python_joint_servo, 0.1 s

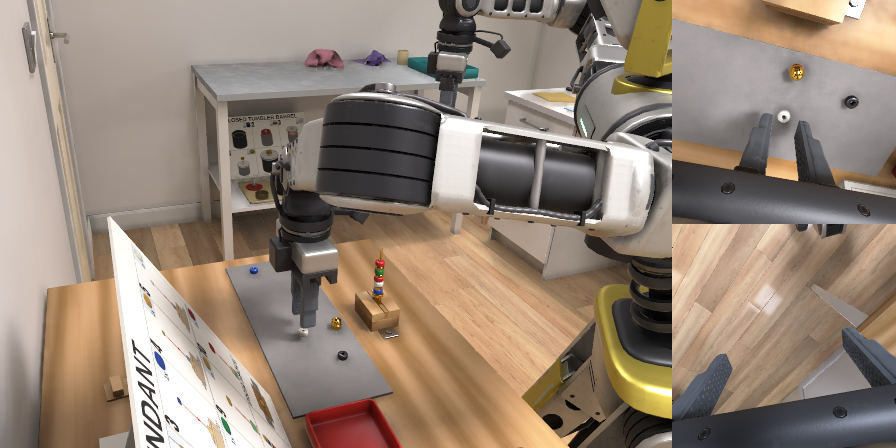R joints 1 107 14 124 113 -93 37, 308 -348 207, 0 0 -100, 0 100 0, 110. L joints 105 32 -119 103 98 -67 104, 434 132 42, 1 1 -100, -61 79 0, 23. Torso joints 410. Base. Camera 230 778 506, 22 -87 -44, -96 -26 4
right.servo_j([0.024, 1.863, 0.245, 2.170, 1.964, -1.619, 0.643])
right.gripper.move(0.110)
left.servo_j([1.830, 0.556, -2.080, 1.790, 1.708, -1.175, 1.807])
left.gripper.move(0.023)
torso.move(0.410)
base.move(0.000, 0.000, 0.000)

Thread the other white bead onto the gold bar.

right.servo_j([0.023, 1.864, 0.246, 2.170, 1.964, -1.618, 0.642])
left.servo_j([1.807, 0.550, -2.087, 1.783, 1.689, -1.159, 1.813])
